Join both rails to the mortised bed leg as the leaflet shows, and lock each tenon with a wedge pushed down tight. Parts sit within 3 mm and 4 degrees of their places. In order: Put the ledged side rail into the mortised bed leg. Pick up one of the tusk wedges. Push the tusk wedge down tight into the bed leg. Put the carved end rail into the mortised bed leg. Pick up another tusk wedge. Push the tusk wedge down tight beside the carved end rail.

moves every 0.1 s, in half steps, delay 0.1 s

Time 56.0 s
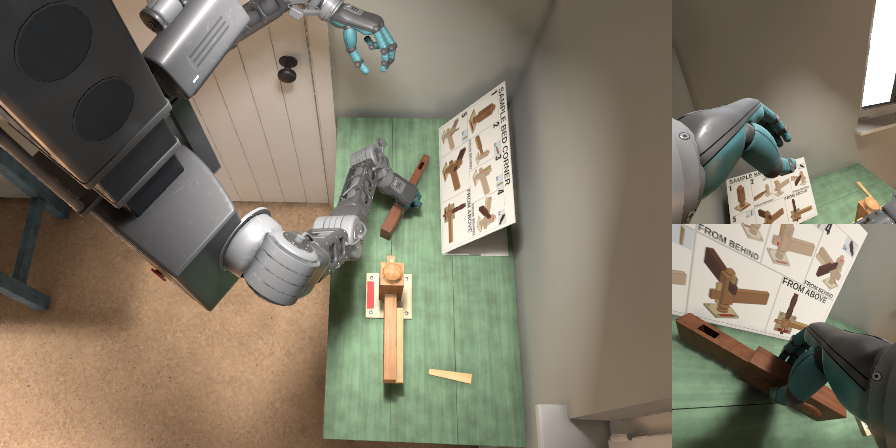C569 R529910421502600505588500453045t515517624i523577625m506577625r490540566e486813355 L507769436528577442408540508027t515474624i524433625m506432625r490460566e396789456

hold
Rt500505500i500495500m500495500
hold
Ri500495500m500495500
Rt500503500i500495500m500495500
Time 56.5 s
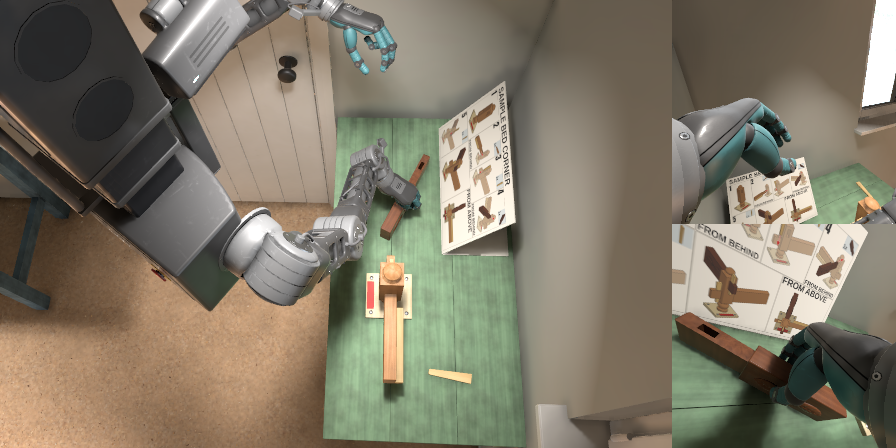C569 R529910421502600505588500453037t515520624i524572625m506573625r490540566e486813355 L507769436528576442408540508027t515474624i524433625m506432625r490460566e396789456

Rt500503500i500495500m500495500
Rt500503500i500495500m500495500
Rt500503500i501500500m500495500
Rt499500500i500499500m500499500
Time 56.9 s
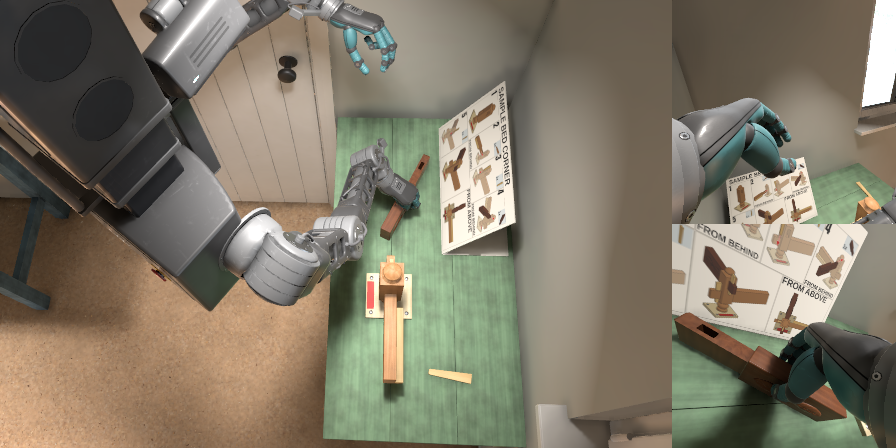C569 R529910420502600505588500453030t515523624i524569626m506568626r490540566e486813355 L507768436528576442408540508027t515474624i524433625m506432625r490460566e396789456

Rt501514497i499492498m500494497r500500498
Rt503527491i498485495m499487494r500500497
R498498500t504536486i497481493m499483492r500500497
R498484500r500500497
R502470501t504535486i498481494m500482493r500500497
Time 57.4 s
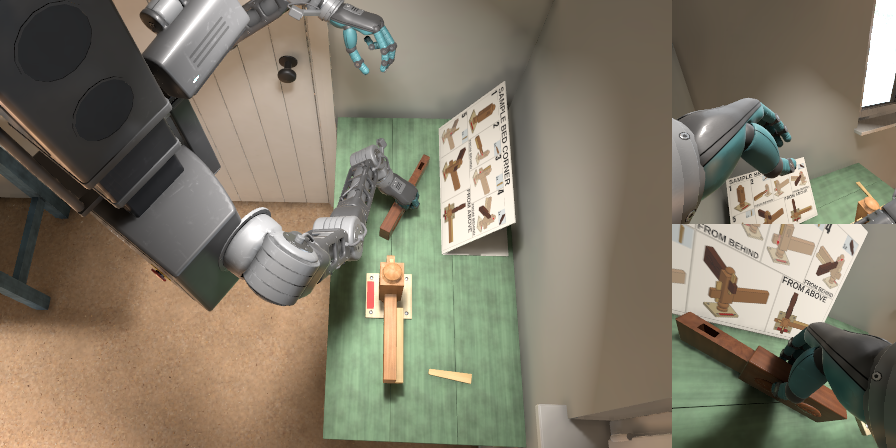C569 R529909420502600505588500453026t515526624i523567625m506567625r490540562e486814354 L507769436528576442408540508027t515474624i524433625m506432625r490460566e396789456

R504456501r500500497
R502448501r500500497
R500454500
R500468500m498482492r500501497
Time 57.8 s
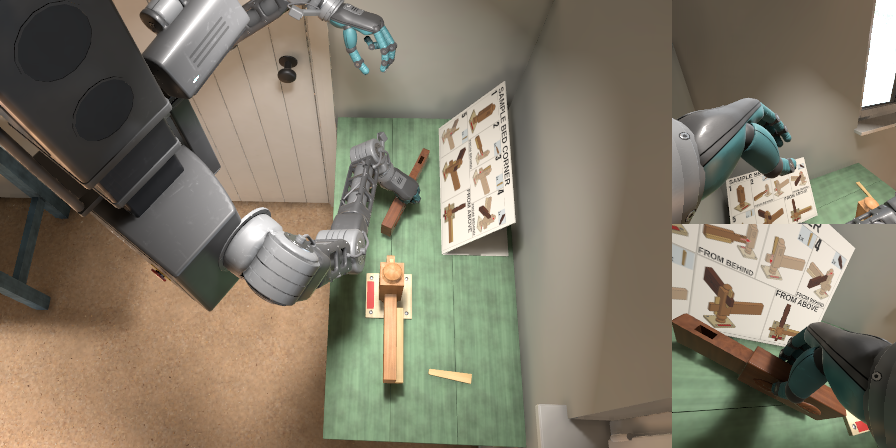C569 R529899420502600505588500453026t515526624i525566625m507567625r490540559e488817347 L507769436528576442408540508027t515474624i524433625m506432625r490460566e396789456

R500484500
hold
Rr500501499
hold
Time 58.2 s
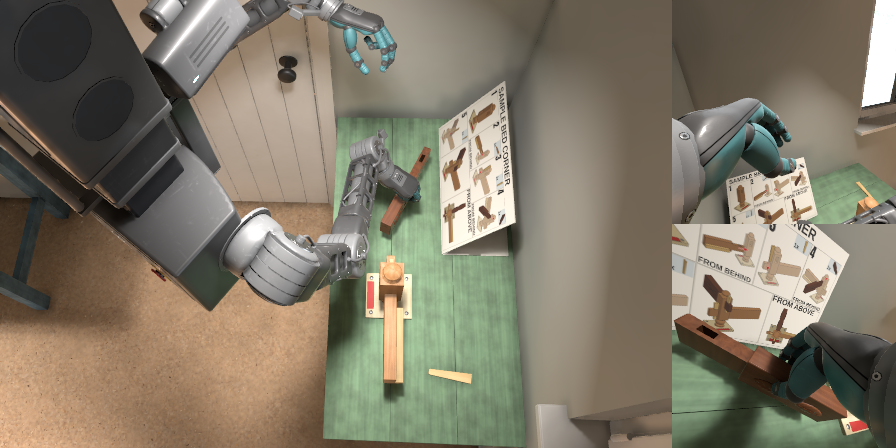C569 R529897420502600505588500453026t515526624i524566625m506566625r490542556e488817346 L507769436528576442408540508027t515474624i524433625m506432625r490460566e396789456

R502494501
R507486494500494500500
R513478486499486502500
R521466474499478506500
R527456467500472508500
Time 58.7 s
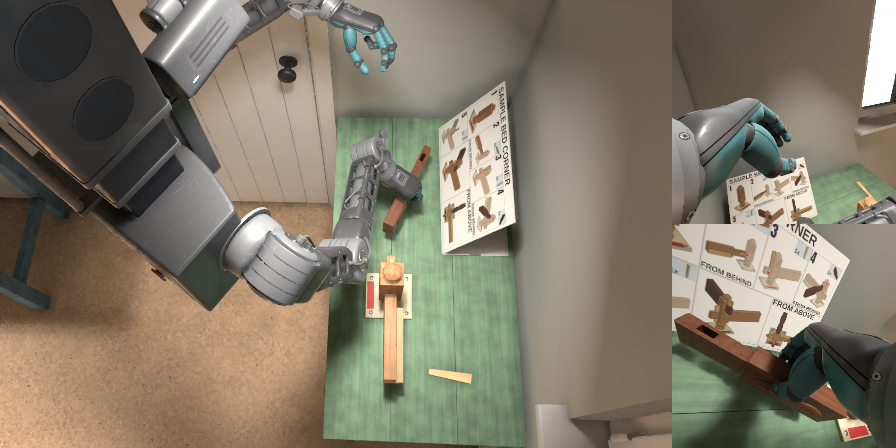C569 R531894418500600504591501459026t515526624i524566625m506566625r490542556e491819339 L507769436528576442408540508027t515474624i524433625m506432625r490460566e396789456

R535450458498466509500
R538450454498464509500e548494416
R542450451500466508500e549486414
R543450446500466508500e547480414
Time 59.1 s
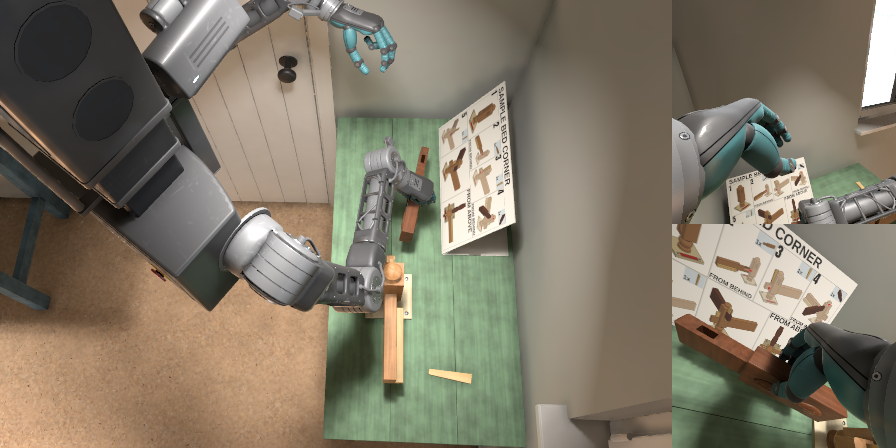C569 R538883409493600503598507484026t515526624i524566625m506566625r490542556e500818321 L507768436528576442408540508027t515474624i524433625m506432625r490460566e396789456

R545452440500464508500e547474412
R548456437500464508500e547466412
R551458432500464508500e545456413
R551460432502464508500e543448415
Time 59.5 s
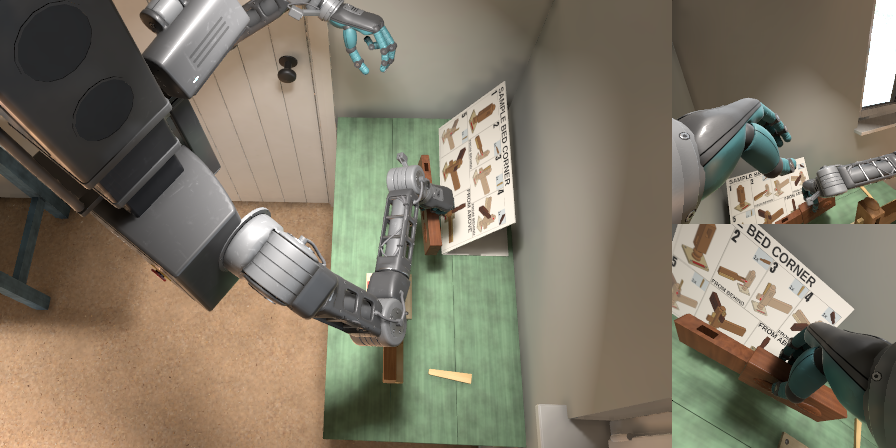C569 R548874396487599500599513510026t515526624i524566625m506566625r490542556e510811302 L507769436528576442408540508027t515474624i524433625m506432625r490460566e396789456

R552464428502466508500e542440418
R552466428502466508500
R551468430502464508500
R549474430503464505500
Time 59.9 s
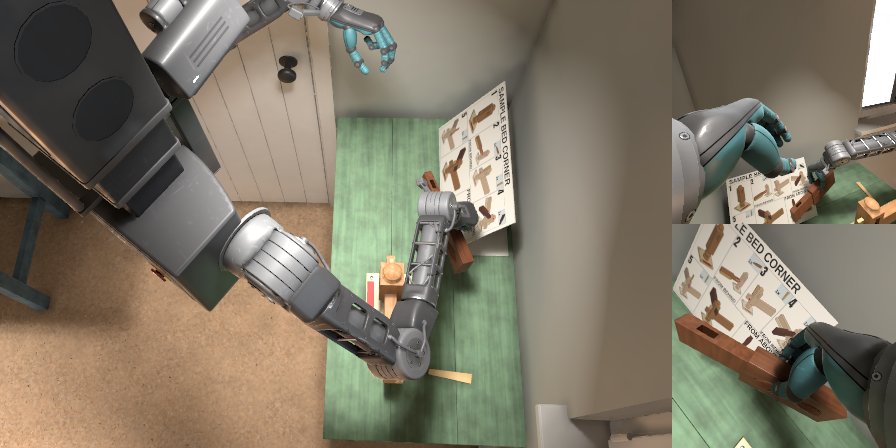C569 R559866380482598497591518537026t515526624i524566625m506566625r490542556e519797285 L507769436528576442409540508027t515474624i524433625m506432625r490460566e396789456

R545480431503464503500
R540484437503464503500
R534488446505466503500
R527492452506466501500
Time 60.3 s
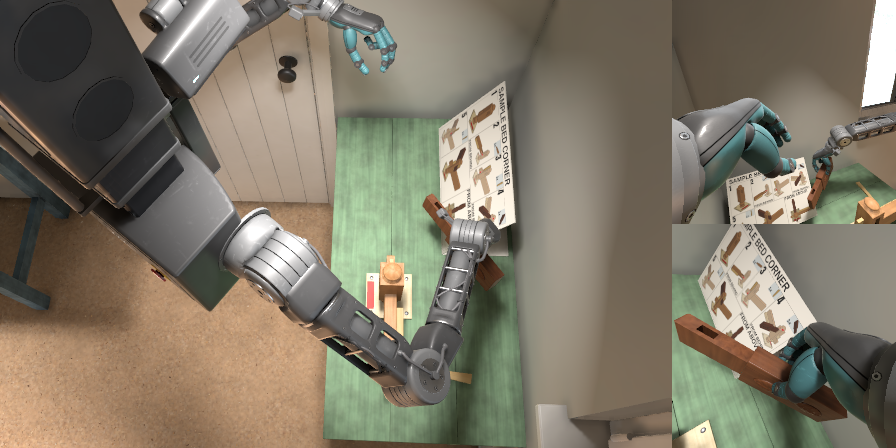C569 R569863366480598494577519561026t515526624i524566625m506566625r490542556e524781274 L507769436528576442408540508027t515474624i524433625m506432625r490460566e396789456

R519498460508464498500
R513502468508464498500
R506506474507466496500
R503506477509466496500
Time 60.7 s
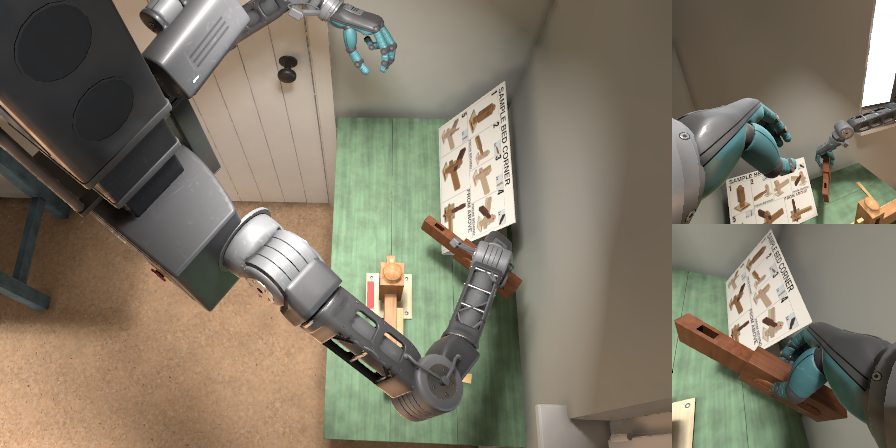C569 R572863358483598495559514580026t515526624i524566625m506566625r490542556e526772270 L507769436528576442408540508027t515474624i524433625m506432625r490460566e396789456

R499506480509464496500
R502506481507464494500
R500504484507464494500
R498504484507464494500
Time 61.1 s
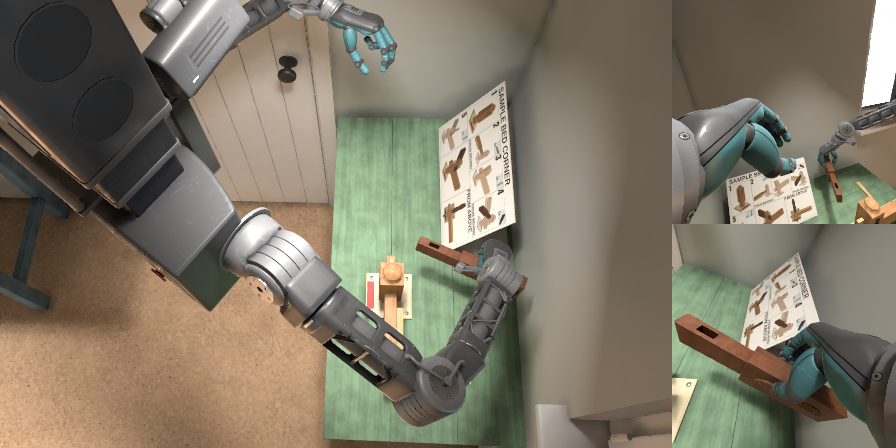C569 R573864354488599497536507593026t515526624i524566625m506566625r490542556e525771269 L507769436528576442408540508027t515474624i524433625m506432625r490460566e396789456

R500504482507466494500
R500506482507466496500
R499514486505470497500
R494526491503478497500
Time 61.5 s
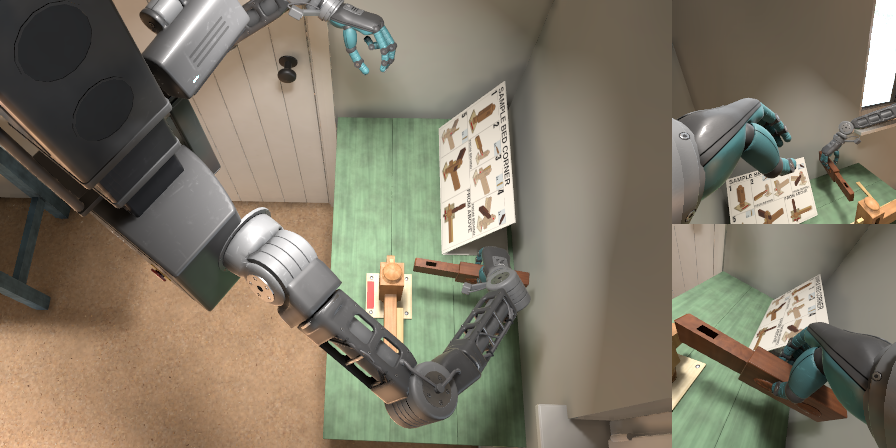C569 R573866350492600500511501599026t515526624i524566625m506566625r490542556e522777269 L507769436528576442408540508027t515474624i524433625m506432625r490460566e396789456

R490528494501488498500
R487524497
R486514501
R484504502
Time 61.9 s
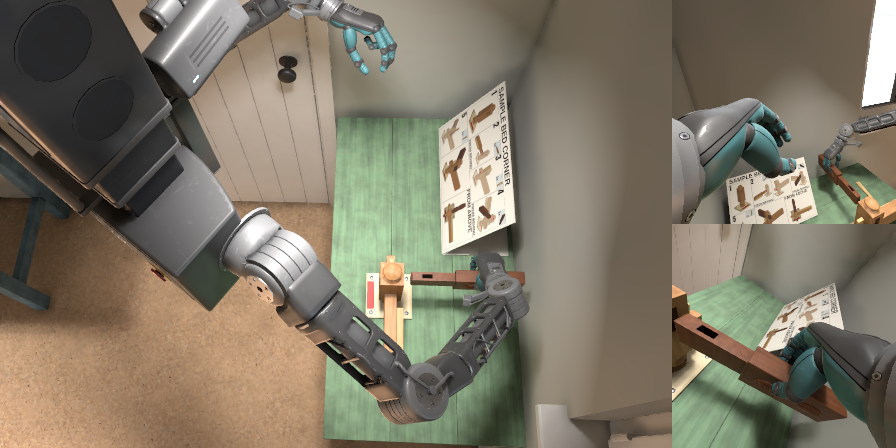C569 R570872349494600501504499600026t515526624i524566625m506566625r490542556e520781269 L507769436528576442408540508027t515474624i524433625m506432625r490460566e396789456

hold
Ri497480493r500501500
hold
hold
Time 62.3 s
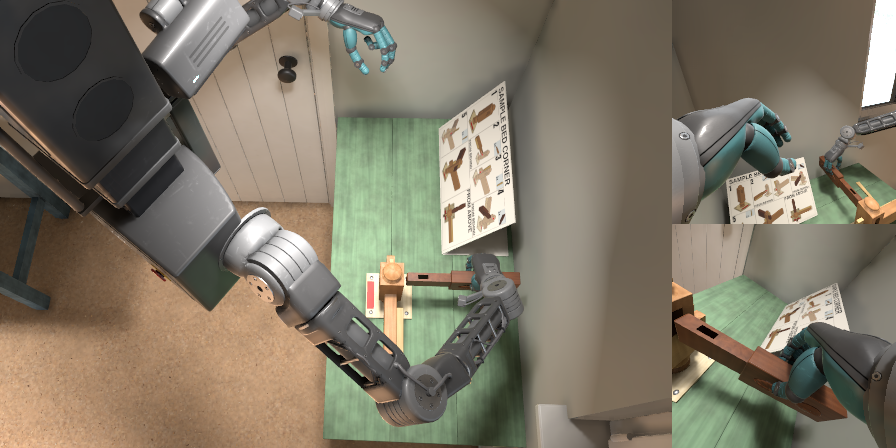C569 R569872349494600501504499600026t515525624i524566625m506566625r490543556e520781269 L507769436528576442408540508027t515474624i524433625m506432625r490460566e396789456

R494496501
R488496503500500502500e503490495
R484498502e502488493
R482498500
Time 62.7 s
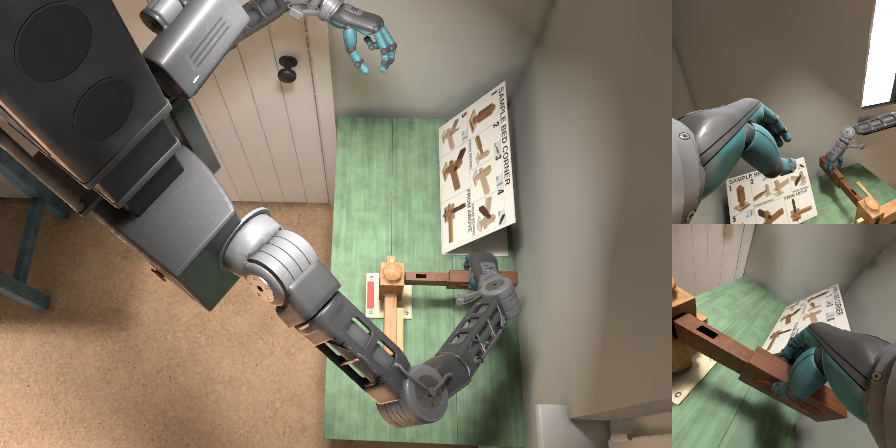C569 R566872350493600501504499600026t515525624i524566625m506566625r490543556e520779268 L507769436528576442408540508027t515474624i524433625m506432625r490460566e396789456

R486498501
hold
hold
hold
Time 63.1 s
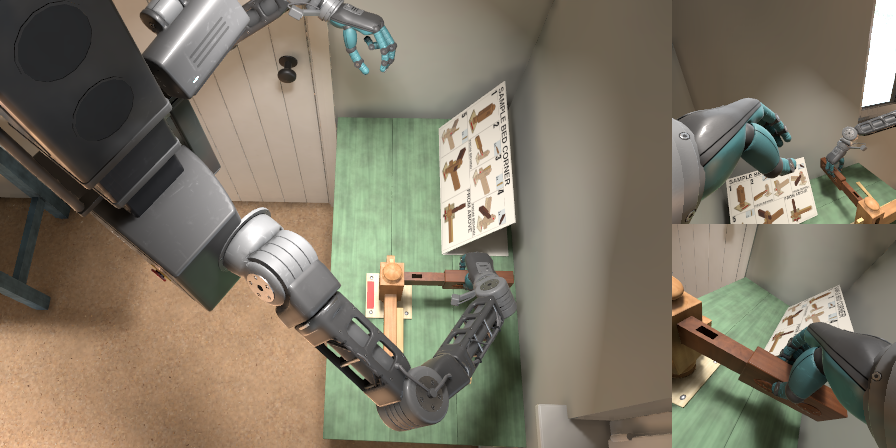C569 R564872350493600501504499600026t515525624i524566625m506566625r490543556e520779267 L507769436528576442408540508027t515474624i524433625m506432625r490460566e396789456

hold
hold
R502498500
R501498498
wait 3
R484498502
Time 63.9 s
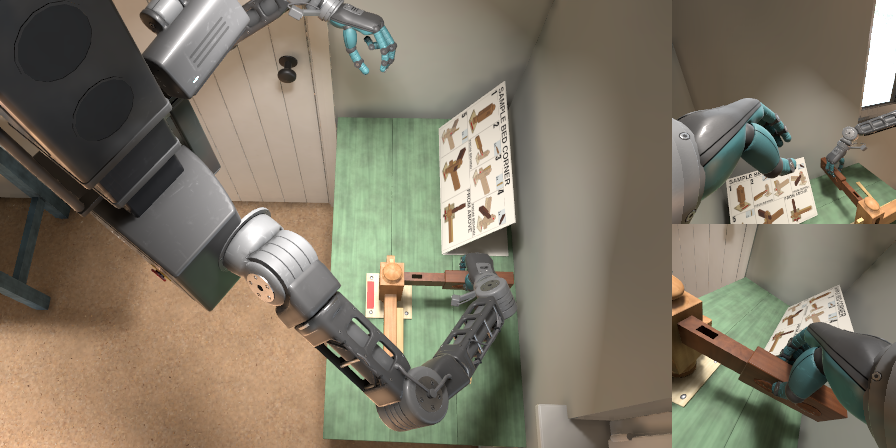C569 R565872350493600501504499600026t515525624i524566625m506566625r490543556e520779267 L507769436528576442408540508027t515474624i524433625m506432625r490460566e396789456

R464498503
R445498503
R437498503
R435498503t505536485
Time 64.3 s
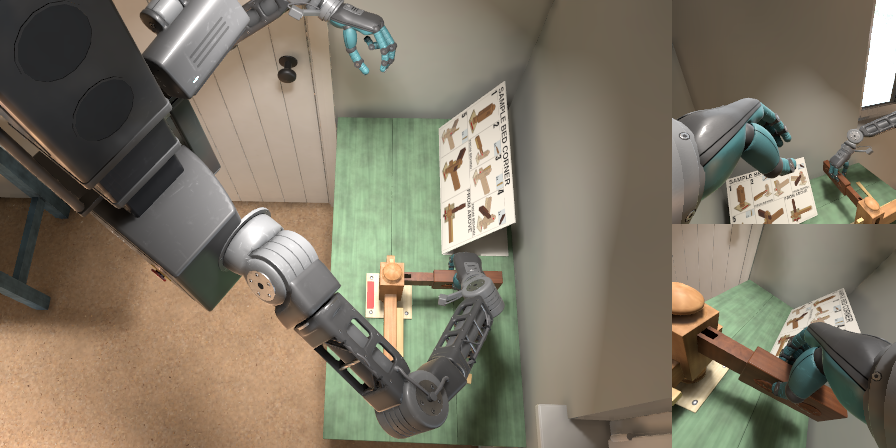C569 R554872350493600501504499600026t515525624i524566625m506566625r490543556e519774263 L507769436528576442408540508027t515474624i524433625m506432625r490460566e396789456

R435498503e508466492
R443498504e512468497
R453498503
R466498502
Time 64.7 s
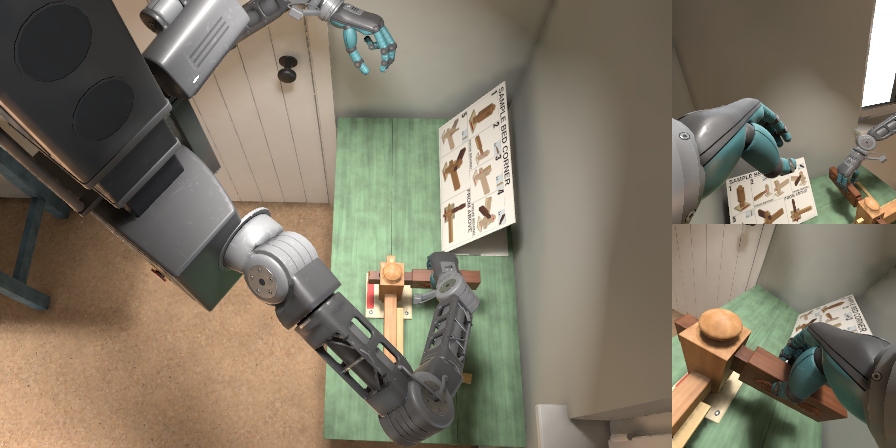C569 R542872351493600501504499600026t515525624i524566625m506566625r490543556e521767262 L507769436528576442408540508027t515474624i524433625m506432625r490460566e396789456

R478498501
R490498502
hold
hold
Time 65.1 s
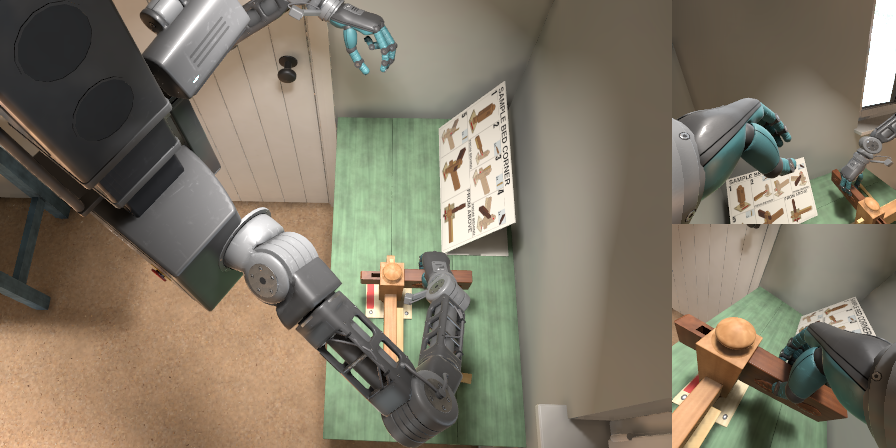C569 R539872351493600501504499600026t515525624i524566625m506566625r490543556e522766262 L507769436528576442408540508027t515474624i524433625m506432625r490460566e396789456

R498500500t504528490i497485495m500487494
Rt501510498i499495499m500495499
Rt500499500i500501500m500501500
Rt500497500i501503500m500503500
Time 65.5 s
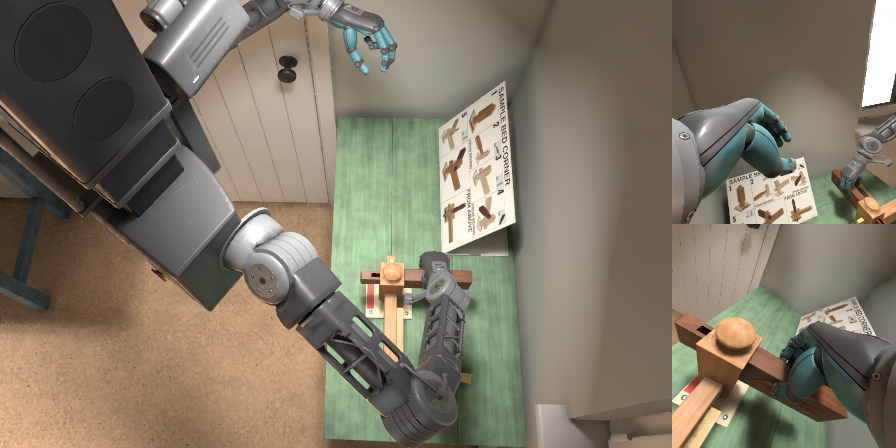C569 R539872351493600501504499600028t515524624i524567626m506567626r490543556e521766262 L507768436528576442408540508027t515474624i524433625m506432625r490460566e396789456

Rt500496500i501505500m500505500
Rt501488500i500513500m500513500r500498504
Rt501491500i500510500m500510500r500497506
Rt500495500r500498507
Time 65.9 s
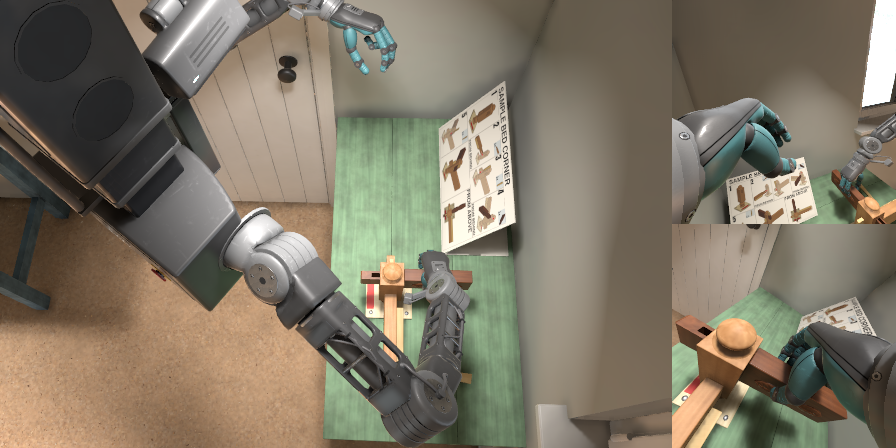C569 R539872351493600501504499600050t515514624i524578626m506578625r490541560e522766262 L507769436528576442408540508027t515474624i524433625m506432625r490460566e396789456

Rr500499506
Rt500501500
R500496500r500500502
R500480498
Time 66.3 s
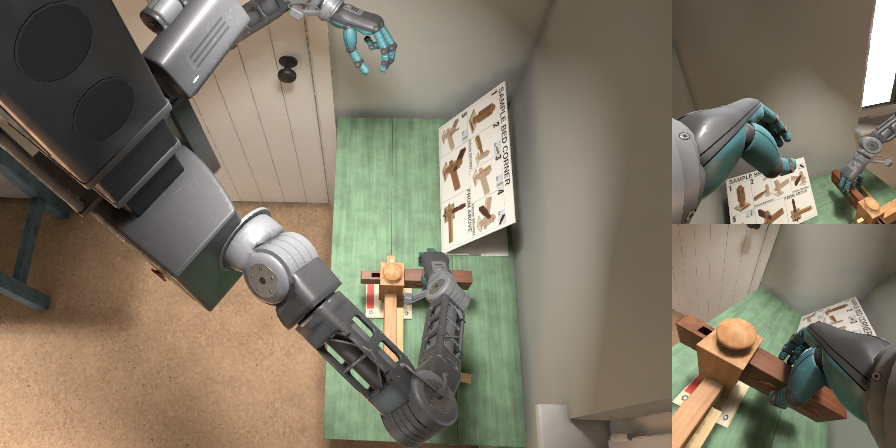C569 R539872351493600501504499600051t515514624i524579625m506580625r490540565e522765262 L507769436528576442408540508027t515474624i524433625m506432625r490460566e396789456

R501460498e504466493
R515450484501498506500t500508499i499496499m500496499e458506463
R528448462505496511500t500503500i500497500m500497500e416548444
R536470436507498513500t500509499i499495500m500495499r500500499e402572452
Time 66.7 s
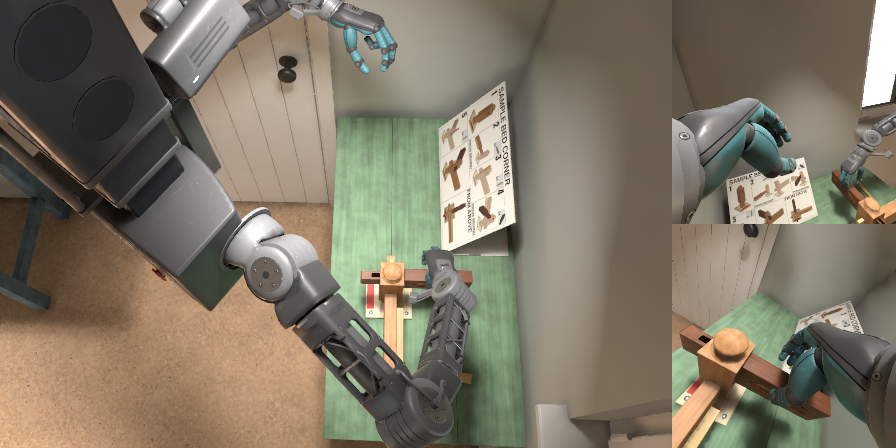C569 R542862347489599502503498600043t515519624i524577625m506577625r490540566e514766255 L507768436528576442408540508027t515474624i524433625m506432625r490460566e396789456

R539502416509498512500t500499500i500499500m500499500e417570473
R529534408506500509500r500500501
R517554409505504503500t500496501r500500501
R512566413502506500500
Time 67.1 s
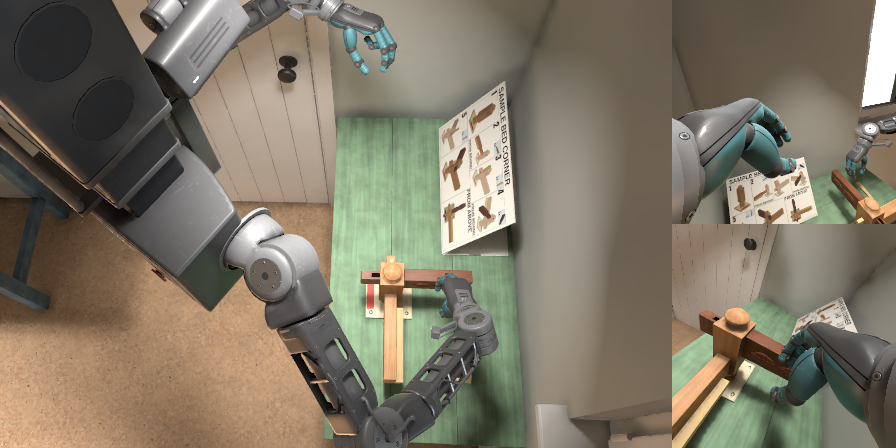C569 R548867328483598508504493600043t515518624i524576625m506576625r490540566e499778251 L507768436528576442409540508027t515474624i524433625m506432625r490460566e396789456

R508572416499506496500i500501500
R512574421496506493500
R511576425493506489500e480528509
R512580429490508486500e482528513
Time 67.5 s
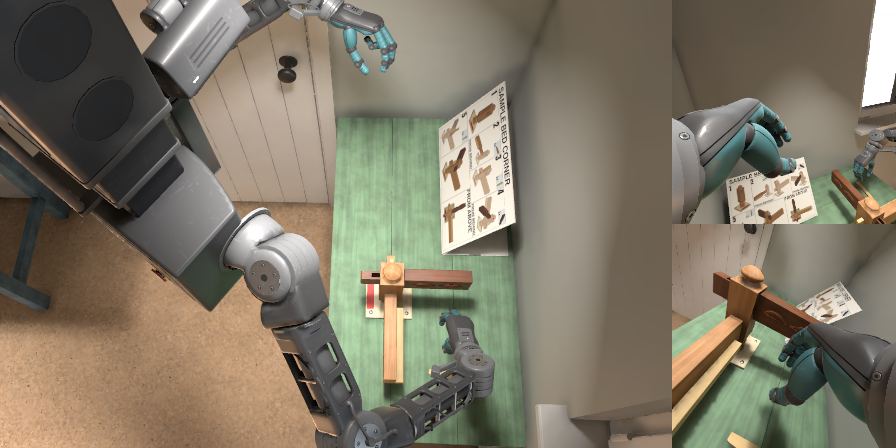C569 R551883310488599507508494600044t515517625i524576625m506576625r490540566e492786252 L507768436528576442408540508027t515474624i524433625m506432625r490460566e396789456

R514582433490508484500e481534517
R511584442490506486500
R508582457491504488500
R505568476
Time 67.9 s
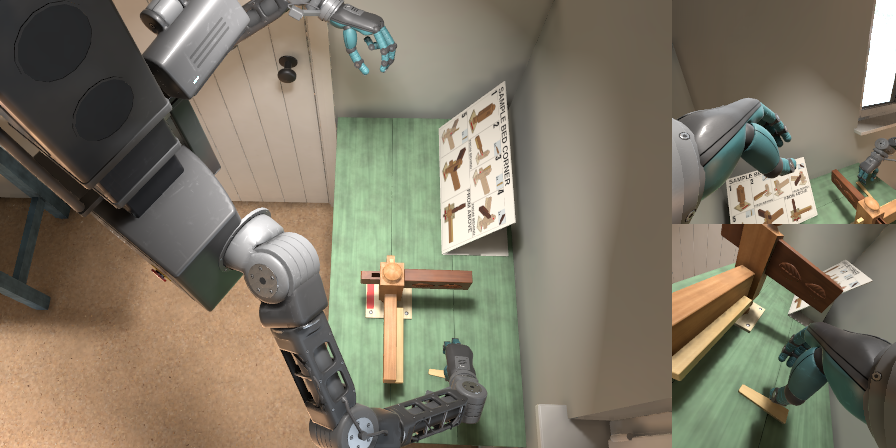C569 R554903297499600501512499599044t515517625i524576625m506576625r490540566e489795258 L507769436528576442408540508027t515474624i524433625m506432625r490460566e396789456

R502550491497502497500
R501528498
hold
R500502498
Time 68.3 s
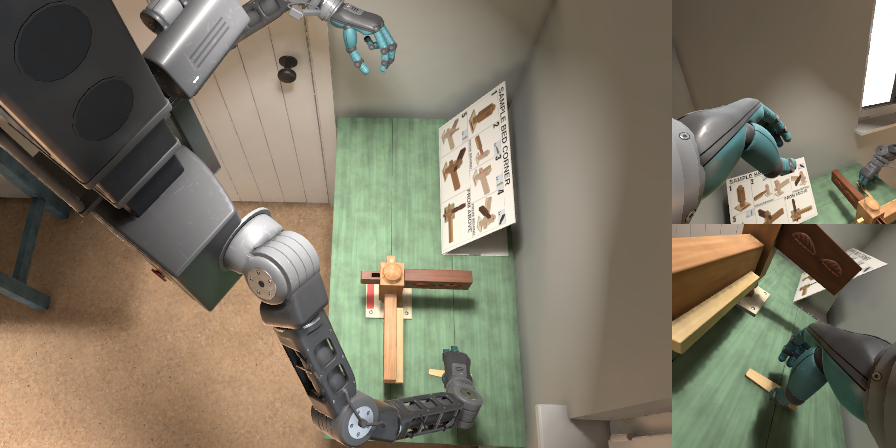C569 R554909296500600500513500599044t515517625i524576625m506576625r490540566e490800263 L507768436528577442408540508027t515474624i524433625m506432625r490460566e396789456

hold
Rt500503500i500498501m500498501
R500514500t500505500i500496501m500496501
R500534500i500495500m500496500
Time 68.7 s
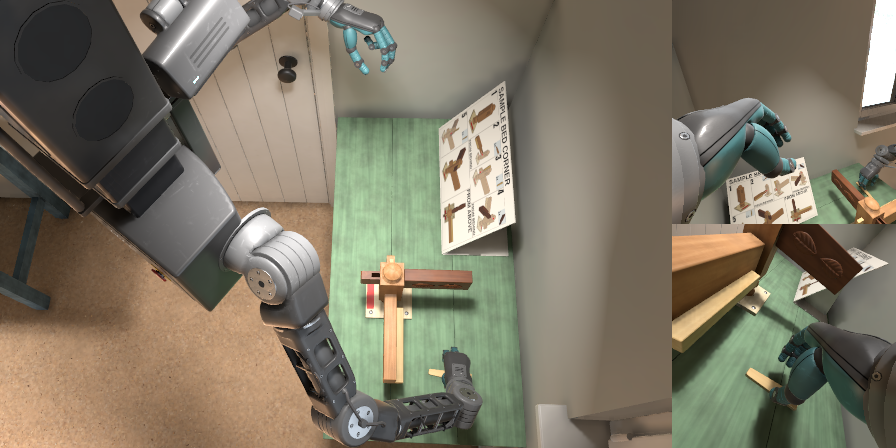C569 R554910296500600500513500599040t515520625i524575626m506574626r490540566e490801264 L507769436528576442408540508027t515474624i524433625m506432625r490460566e396789456

R500546500t500506499i500497499m500497499
R500550500t500501500m500499500
R500542500
R500528500
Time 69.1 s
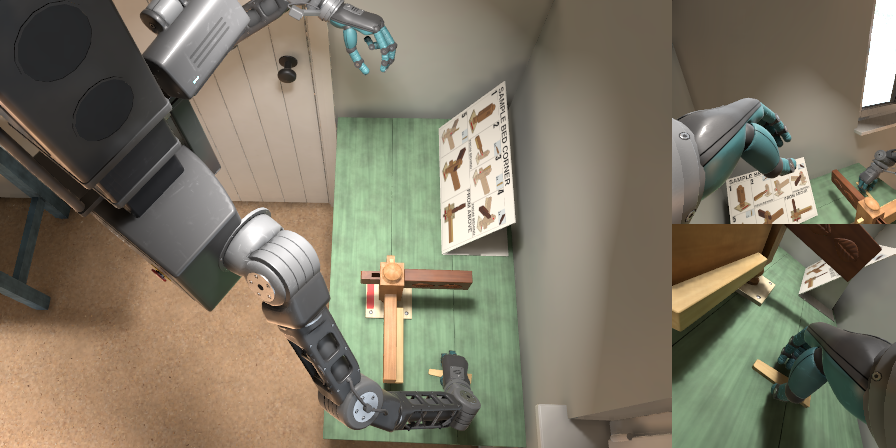C569 R553920296500600500513500599034t515523624i524572625m506571625r490540566e493807273 L507769436528577442408540508027t515474624i524433625m506432625r490460566e396789456

R500514500
R500506500
Rt499500500
hold
Rt498502500i500499501m500498500
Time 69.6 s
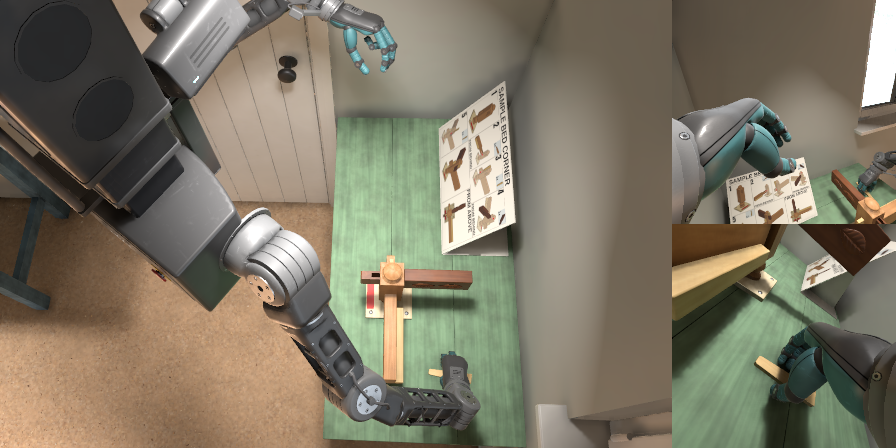C569 R554921296500600500513500599034t516522625i524571625m506570625r490540566e494808275 L507769436528576442409540508027t515474624i524433625m506432625r490460566e396789456

Rt499504499i500499500
Rt500511498i500496500m500495499r500501498
Rt500518495i499492498m500492497r500500497
Rt501515496r500500497
Rt499492502i500499500m500503501r500500502
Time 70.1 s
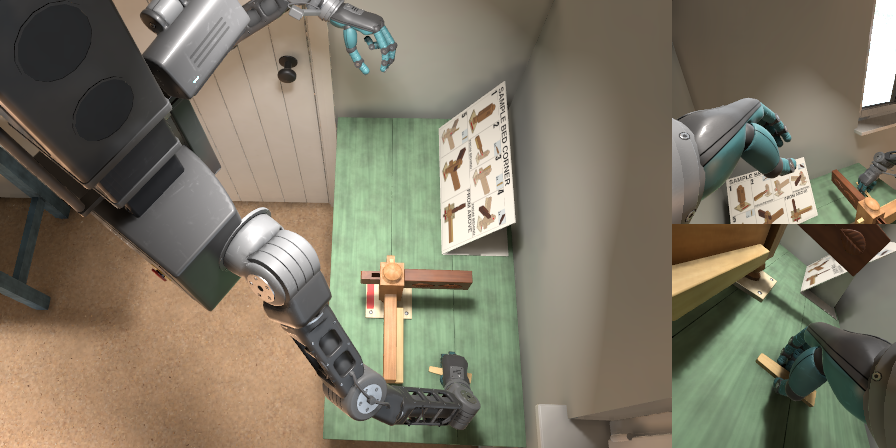C569 R554921297500600500513500599016t516535622i523567624m506565624r490540563e495808275 L507768436528576442408540508027t515474624i524433625m506432625r490460566e396789456

Rt499488503i501502501m500505502r500500503
Rt499495502m500502501
Rt500506499i500498500m500496499r500500498
Rt501513497i499494499m500492498r500500497
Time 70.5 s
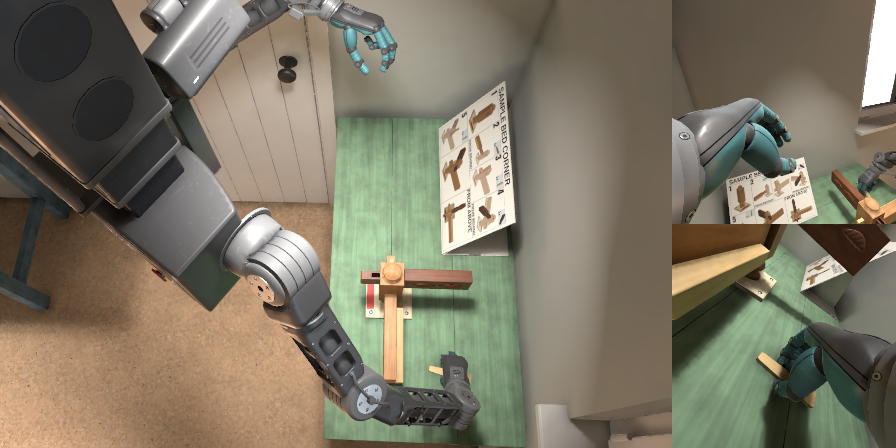C569 R554921297500600500513500599023t516530624i524568625m506567625r490540565e494808275 L507768436528576442409540508027t515474624i524433625m506432625r490460566e396789456

Rt501514496i499493499m500492498r500500497
R495500497t501511497i499493498m500493498r500500497
R497486495i499493499r500500497
R500470498m500493498r500500497
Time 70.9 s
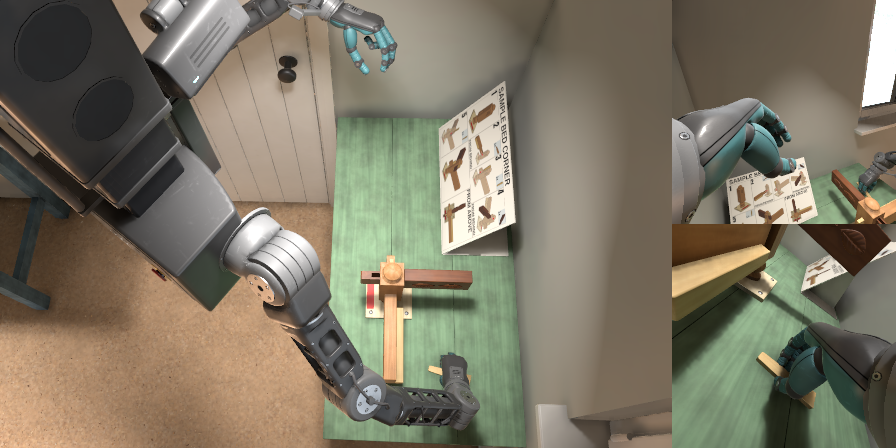C569 R553920296500600500513500599015t516534623i523566625m506564624r490540561e493807273 L507769436528576442408540508027t515474624i524433625m506432625r490460566e396789456

R502454500t500512496r500501497e487468454
R500452500i499493498m499492498r500501497
R500460500
R499474502t501513496r500501498
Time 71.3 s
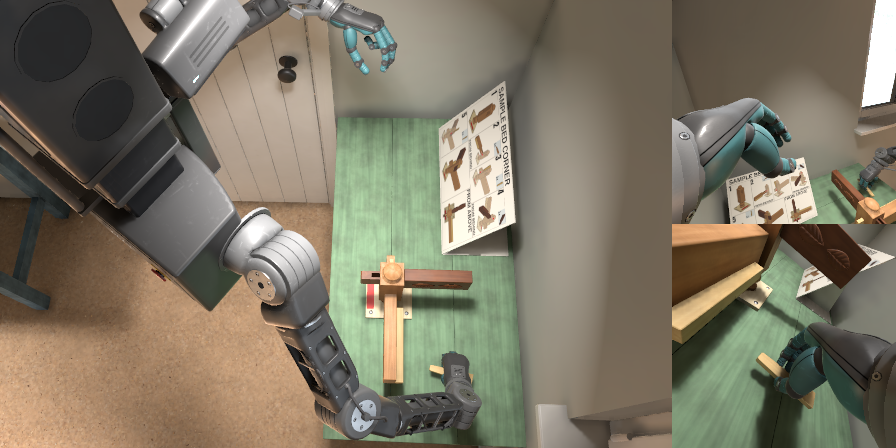C569 R554911296500600500513500599015t515534623i523565625m506563625r490541558e491801264 L507769436528576442408540508027t515474624i524433625m506432625r490460566e396789456

R500486500
hold
R500500500
hold
hold
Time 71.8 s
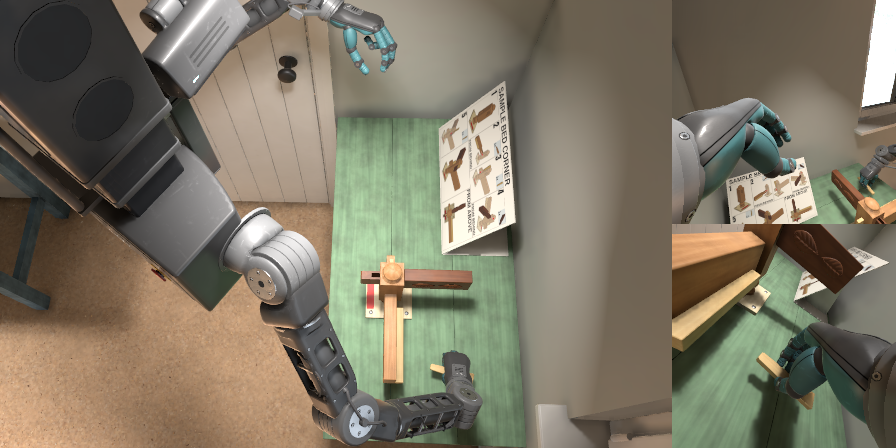C569 R554909296500600500513500599015t515534623i523565625m506563625r490542556e490800263 L507768436528576442408540508027t515474624i524433625m506432625r490460566e396789456

hold
hold
R498500500
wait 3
R508482508495496497500
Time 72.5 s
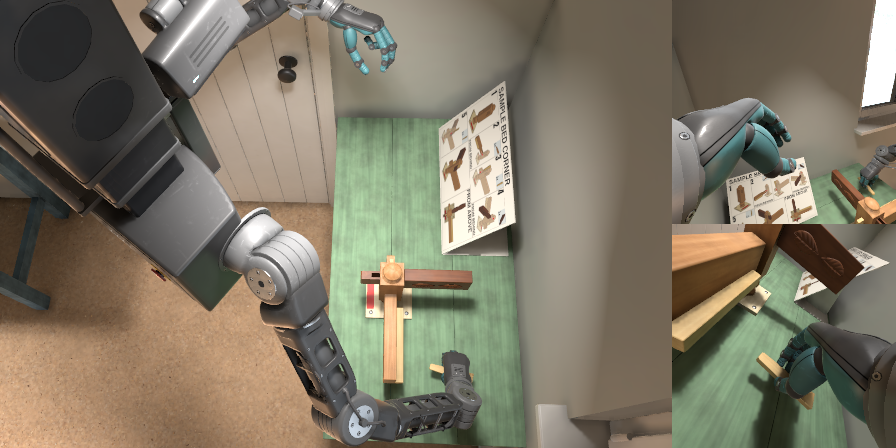C569 R553909296500600500513500599015t515534623i523565625m506563625r490542556e490800263 L507768436528576442408540508027t515474624i524433625m506432625r490460566e396789456

R517462519490492492500
R525440527486488485500
R529424536481486480500
R529414544478484479500e545412458
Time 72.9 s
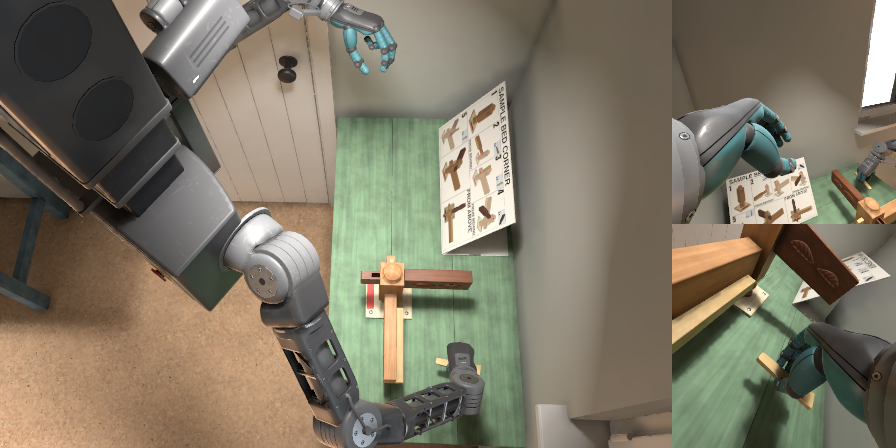C569 R559897301511599489505510599015t515534623i523565625m506563625r490542556e493790255 L507769436528576442408540508027t515474624i524433625m506432625r490460566e396789456

R529410551480482478500
R520412557482482478500e540428480
R513414563484484475500e501474487
R508416566483486473500i500494499m500492496r500501499e466522494
